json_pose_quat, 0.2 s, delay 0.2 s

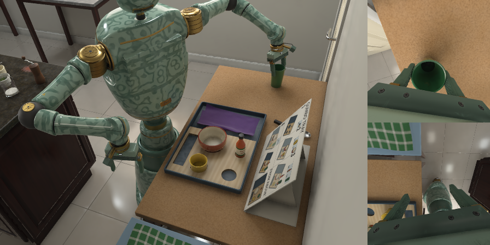R 375 -330 168, 0 -1 -100, -70 -71 0, 100. L 254 644 95, 21 1 -98, 2 -100 0, 69. Base. Camera 1173 -567 1111, -62 39 -68, 59 80 -8
{"right": {"position": [0.375, -0.330, 0.168], "rotation": [0.003, 0.926, -0.378, 0.003], "gripper": 0.100}, "left": {"position": [0.254, 0.644, 0.095], "rotation": [0.003, -0.994, -0.011, -0.106], "gripper": 0.069}, "base": [0.000, 0.000, 0.000]}

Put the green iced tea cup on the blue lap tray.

{"right": {"rotation": [0.003, 0.926, -0.378, 0.002]}, "left": {"position": [0.271, 0.611, 0.138], "rotation": [0.003, -0.994, -0.012, -0.105], "gripper": 0.065}}
